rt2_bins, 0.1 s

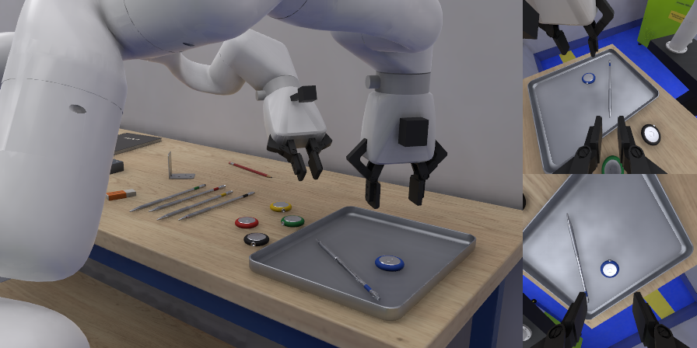R 650 -201 129, 0 0 -100, 88 -47 0, 60. L 651 -10 129, -29 -71 -64, -93 37 0, 20. Camera -8 -685 388, 61 74 -28, 77 -64 0

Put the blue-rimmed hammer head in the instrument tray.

1 128 128 128 128 128 128 84 128 128 128 128 128 128 197
